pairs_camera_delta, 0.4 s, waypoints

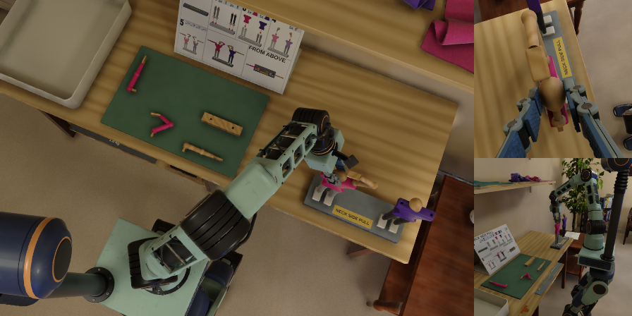R 270 42 1219, 39 42 82, -40 88 -25, 30. Base. Camera 1481, 0 -27 -96

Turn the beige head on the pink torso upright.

position x=-14 y=-11 z=-8 rotation rx=-7.8 ry=+10.9 rz=-1.7 grip=-30 | base forward=+0 left=+0 turn_left=+0.0
